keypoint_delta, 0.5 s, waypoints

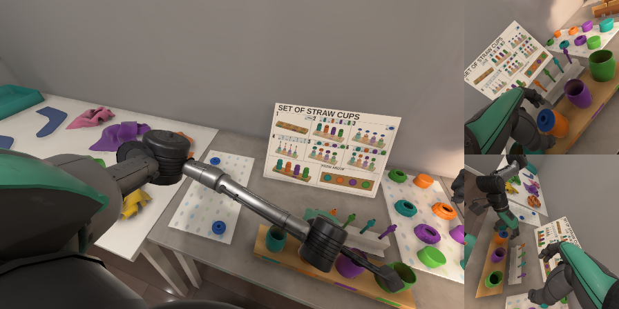R 439 290 168, 2 100 3, -64 -1 77, 65, tips 15 7 125, 24 87 126, 7 86 125, -10 40 66, -21 39 60. L 215 498 199, 1 100 1, -58 1 -82, 64, tips 15 -7 124, 24 -86 125, 7 -86 125, -10 -39 63, -21 -39 58. Base. Head 28 42. Camera 614, 0 69 73, 100 1 0

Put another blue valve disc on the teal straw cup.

R500500500502501496497500503t500500500i500501500m500500500r500500499l500500500 L498485502503500504498501496t500497500i499500500m500502500r500500503l500500502 B500500500
